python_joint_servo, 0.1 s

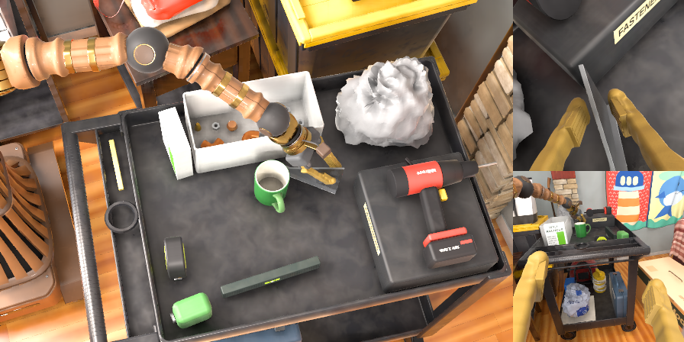R joints 139 58 17 139 64 -34 35, 337 -94 984, 19 98 -7, 92 -20 -32, 100. L joints 139 76 0 48 -59 -22 -169, 391 882 857, 47 54 -70, 76 -65 0, 22. Torso joints 297. Camera 959 453 2438, -36 16 -92, 32 95 4
right.servo_j([2.418, 1.011, 0.303, 2.424, 1.110, -0.601, 0.612])
right.gripper.move(0.100)
left.servo_j([2.421, 1.335, -0.005, 0.835, -1.035, -0.382, -2.953])
left.gripper.move(0.022)
torso.move(0.297)

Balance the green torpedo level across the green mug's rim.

left.servo_j([2.583, 1.326, -0.151, 0.891, -1.089, -0.385, -2.897])
